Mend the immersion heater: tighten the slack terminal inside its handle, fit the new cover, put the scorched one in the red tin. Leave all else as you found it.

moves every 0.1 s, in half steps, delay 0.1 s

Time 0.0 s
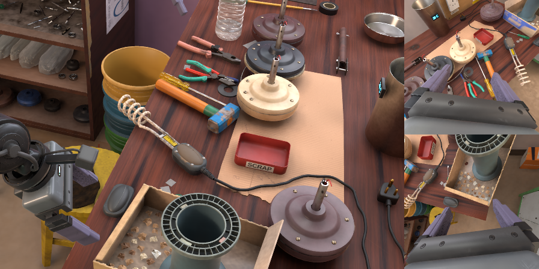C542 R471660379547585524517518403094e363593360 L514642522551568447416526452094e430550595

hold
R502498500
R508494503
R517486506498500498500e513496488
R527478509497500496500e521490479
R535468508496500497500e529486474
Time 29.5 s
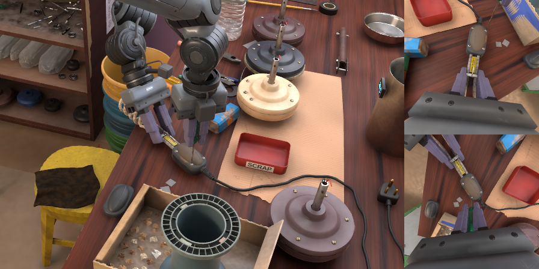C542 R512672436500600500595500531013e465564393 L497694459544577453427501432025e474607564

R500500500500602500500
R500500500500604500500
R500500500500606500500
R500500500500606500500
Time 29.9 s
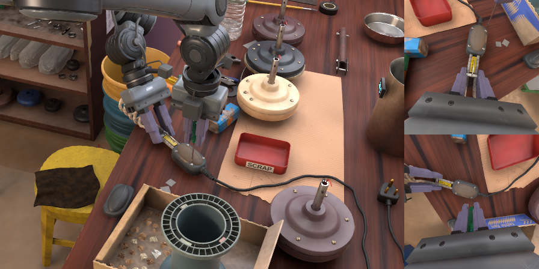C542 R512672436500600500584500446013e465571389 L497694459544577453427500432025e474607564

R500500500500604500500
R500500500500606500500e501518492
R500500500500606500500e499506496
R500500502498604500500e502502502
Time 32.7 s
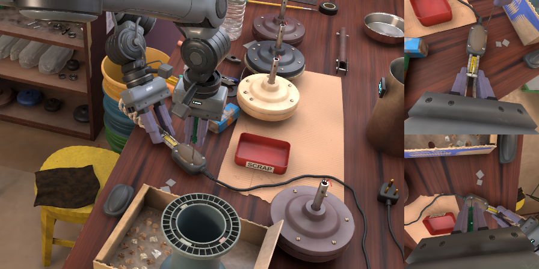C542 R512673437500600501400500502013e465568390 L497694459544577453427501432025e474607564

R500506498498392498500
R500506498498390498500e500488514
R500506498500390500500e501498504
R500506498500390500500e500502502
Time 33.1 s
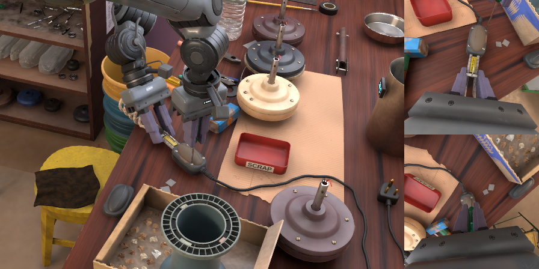C542 R512673437500600500423500436013e465565393 L497694459544577453427501432025e474607564

R500506498500392498500e500502502
R500506498500392498500e500500502
R500506498500390498500e500500502
R500506500500390498500e500500500
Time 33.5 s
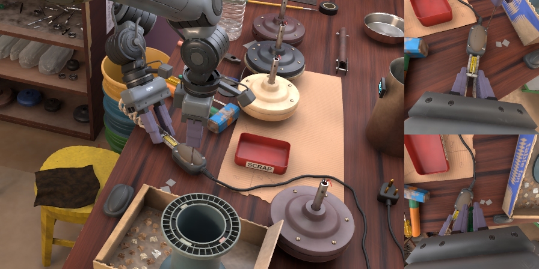C542 R512673436499600500504500400013e465564393 L497694459544577453427501432025e474607564

R500506500500390500500e500504498
R500506500500390500500e502510498
R500506500500390500500e500502498
R500506500502392500500e500498500
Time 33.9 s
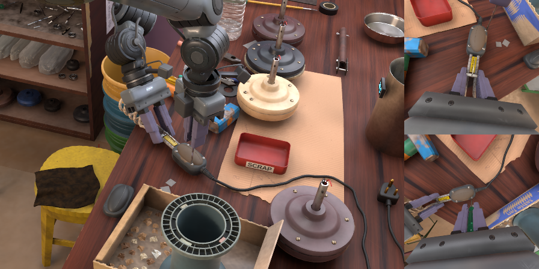C542 R512673436499600499576500435013e465565393 L497694459544577453427501432025e474607564

R500506500502392500500e500500500
R500506500502390498500e500500500
R500506500500390498500e500502498
R500506502500398500500e501510496
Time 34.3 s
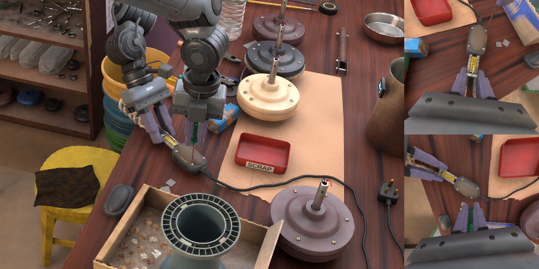C542 R512673436500600500599500511013e465564393 L497694459544577453427501432025e474607564

R500506500500436500500
R500506500502476500500
hold
hold
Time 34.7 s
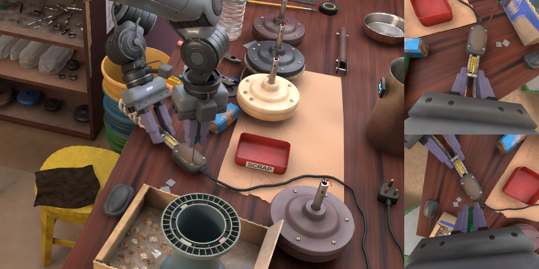C542 R512673436500600500593500537013e465564393 L497694459544577453427501432025e474607564

R498500502
R498494502500506500500
R500494500500544500500
R502496498500584500500
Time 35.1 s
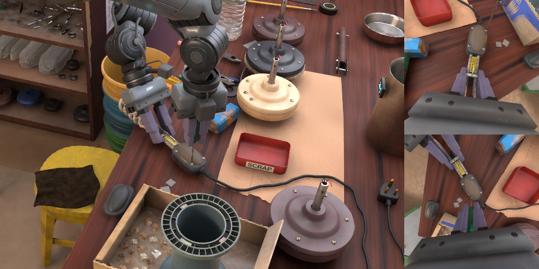C542 R512672437500600500597500523013e465565392 L497694459544577453427500432025e474607564

R500500498500602500500
R500500500500606500500
R500500500500604500500
R500500500500604500500
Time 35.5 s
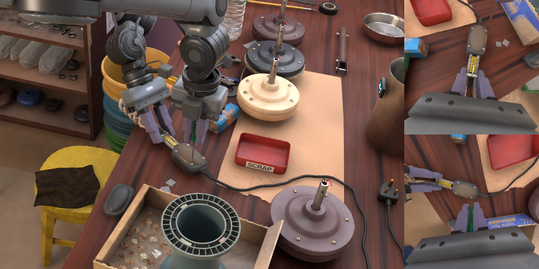C542 R512672436500600500585500447013e465572388 L497694459544577453427500432025e474607564

R500500500498606500500
R500500500498606500500e502516500
R500500502500606500500e502502500
R500500502500606500500e502500500
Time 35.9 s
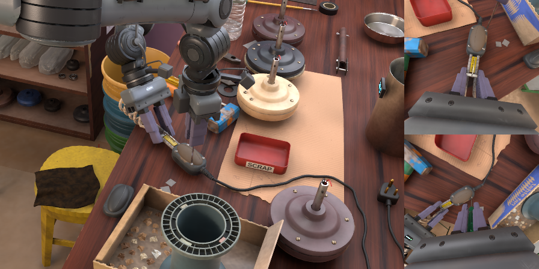C542 R512672436500600500519500402013e465576387 L497694459544577453427501432025e474607564

R500500500500606500500e502496500
R500500500500606500500e498500500
R500500500500606500500e500504498
R500502500500606500500e502504498
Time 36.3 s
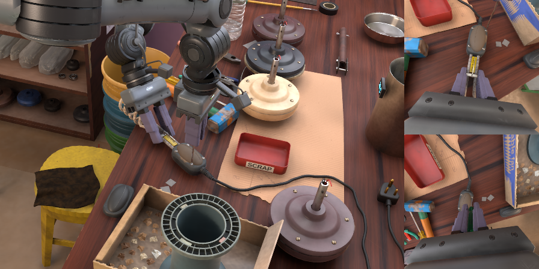C542 R512672437500600500441500419013e465576387 L497694459544577453427500432025e474607564

R500500500500606500500e500498500
R500500500500606500500e498498500
R502500502500606500500e502498502
R500500500500606500500e502504498
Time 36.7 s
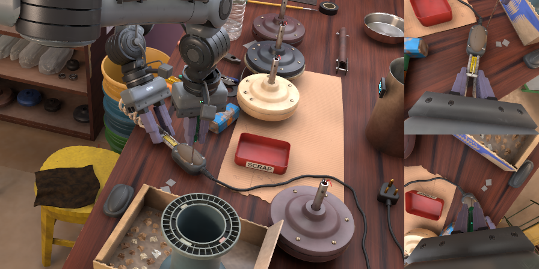C542 R512672437500600500401500487013e465576387 L497694459544577453427501432025e474607564

R500498500500606500500e502500498
R500500500500606500500e502500500
R502500500500604500500e498498502
R502500500500606500500e502496502
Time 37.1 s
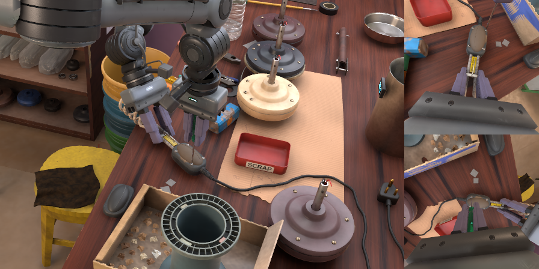C542 R512672437500600500423500563013e465576387 L497694459544577453427500432025e474607564

R500500500500606500500e498502500
R500502500500598500500e500504500
R500506498500562500500
R500512500500514500500
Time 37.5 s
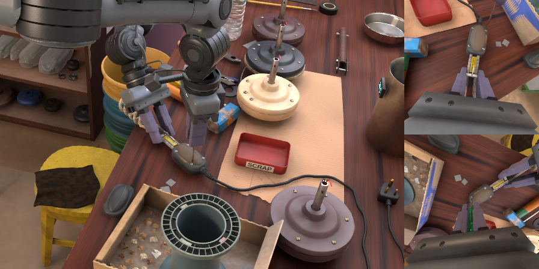C542 R512672437500600500476500597013e465576387 L497694459544577453427500432025e474607564

R500508500500458500500e501488506
R500506500500414500500e501478508
R498506500500394500500
R498506500500390500500
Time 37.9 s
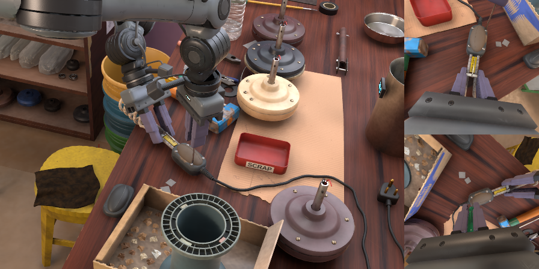C542 R512673437500600500433500574013e465573389 L497694459544577453427501432025e474607564

R498506500500392500500
R498506500500392500500
R498506500500390498500
R500506500500390498500
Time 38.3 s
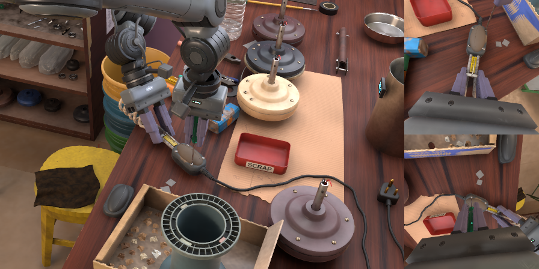C542 R512673437500600501400500502013e465567391 L497694459544577453427501432025e474607564

R500506498500390500500
R500506498498390498500e499492508
R500506498500392498500e500502502
R500506498500392498500e500502502
